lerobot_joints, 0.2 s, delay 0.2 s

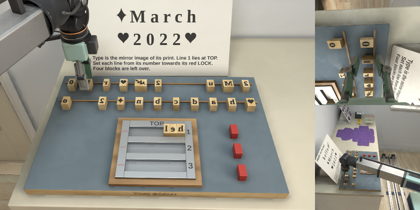R joints -68 89 151 151 0 -89 67, 332 707 57, 0 0 -100, -2 100 0, 40. Torso joints 606. Camera 551 103 584, -3 70 -72, 100 4 -1
{"j1.pos": -68.3, "j2.pos": 89.2, "j3.pos": 150.9, "j4.pos": 150.9, "j5.pos": -0.2, "j6.pos": -89.3, "j7.pos": 67.4, "grip.pos": 42, "t1.pos": 606.1}

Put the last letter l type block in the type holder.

{"j1.pos": -68.4, "j2.pos": 88.7, "j3.pos": 150.6, "j4.pos": 150.6, "j5.pos": -0.2, "j6.pos": -88.8, "j7.pos": 67.5, "grip.pos": 42, "t1.pos": 606.1}
